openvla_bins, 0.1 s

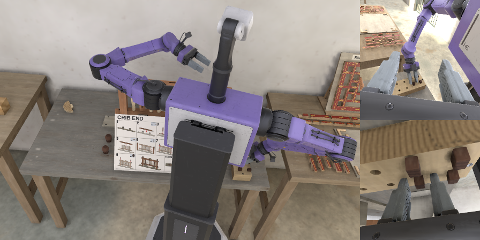R 327 213 1548, -69 51 52, -3 69 -72, 32. L 112 -250 1353, 81 57 -15, -52 56 -64, 60. Base. Camera 1276, 7 -72 -69

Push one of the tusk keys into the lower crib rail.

128 128 128 128 128 128 86 128 128 128 128 128 128 162 128 128 128
